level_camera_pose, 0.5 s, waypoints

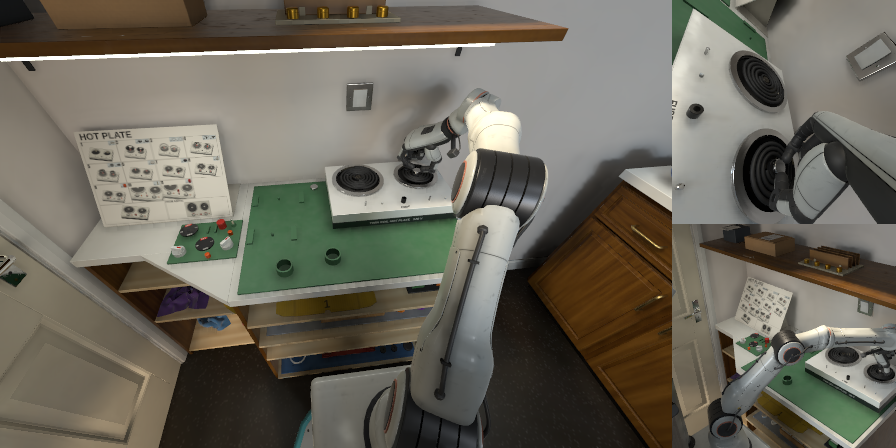R 292 531 789, 18 96 22, -84 3 54, 9, tips 24 43 155, 25 84 157, 9 64 89, -14 61 80, -31 60 72. Base. Head -7 46. Camera 632, 0 72 70, 100 0 0
R573633447518596522416503554009t500500500i500500500m500500500r500500500l500500500 B500500500 E500500

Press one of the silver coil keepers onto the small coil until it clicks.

R573631447518596523416503554000t501513495i502489495l501499500
